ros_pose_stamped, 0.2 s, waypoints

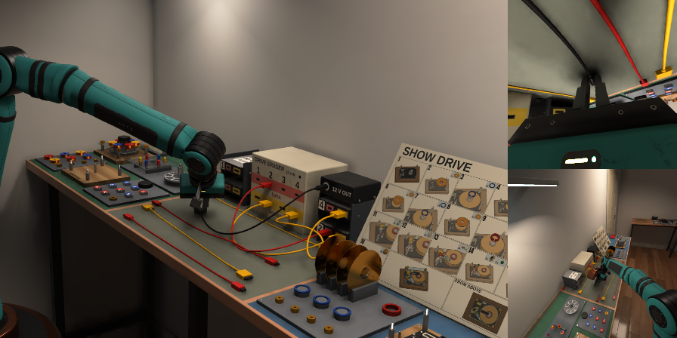R 439 -534 17, 40 41 -82, -71 70 0, 10. Camera -761 -1619 576, 77 58 -27, 61 -79 3
pose: {position: {x: 0.4388, y: -0.5337, z: 0.0170}, orientation: {x: -0.367, y: 0.880, z: 0.117, w: 0.278}}
gripper: {position: 0.0103}

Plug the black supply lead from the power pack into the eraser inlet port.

pose: {position: {x: 0.4349, y: -0.5906, z: 0.0899}, orientation: {x: -0.229, y: 0.925, z: 0.070, w: 0.294}}
gripper: {position: 0.0003}
